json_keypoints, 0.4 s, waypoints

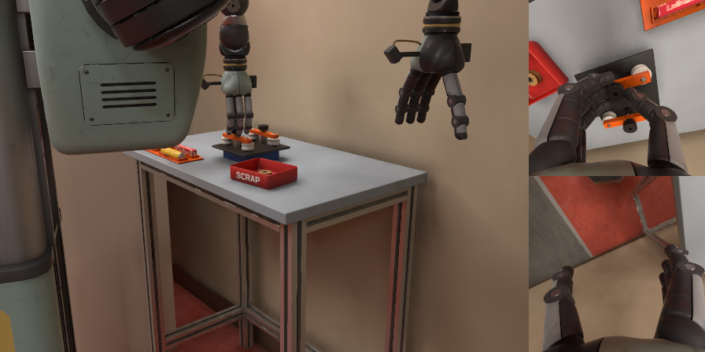R 563 61 183, 0 0 -100, 0 100 0, 126, tips 0 -75 145, 23 74 147, 0 74 147, -23 74 147. L 341 591 91, 0 0 -100, 3 100 0, 23, tips 0 19 145, 23 -12 145, 0 -21 147, -23 -14 145. Base. Camera 24 -720 353, 27 92 -28, 96 -29 -1
{"right": {"points": [563.4, 61.5, 303.1, 563.2, -11.9, 183.3, 563.2, 134.2, 182.9], "thumb": [0.0, -75.3, 145.1], "index": [23.0, 73.6, 146.7], "middle": [0.0, 73.6, 146.7], "ring": [-23.0, 73.6, 146.7]}, "left": {"points": [341.3, 591.1, 210.9, 342.0, 611.8, 90.9, 340.7, 569.3, 91.0], "thumb": [0.0, 19.0, 145.0], "index": [23.0, -11.9, 145.2], "middle": [0.0, -21.2, 147.3], "ring": [-23.0, -13.9, 145.3]}, "base": [0.0, 0.0, 0.000]}

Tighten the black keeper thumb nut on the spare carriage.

{"right": {"points": [563.0, 61.7, 303.2, 562.8, -11.7, 183.4, 562.8, 134.4, 182.9]}, "left": {"points": [341.5, 589.6, 211.2, 352.6, 597.3, 91.3, 330.9, 581.3, 91.2], "thumb": [0.0, 11.2, 142.4], "index": [23.0, -12.4, 145.4], "middle": [0.0, -11.4, 144.7]}}
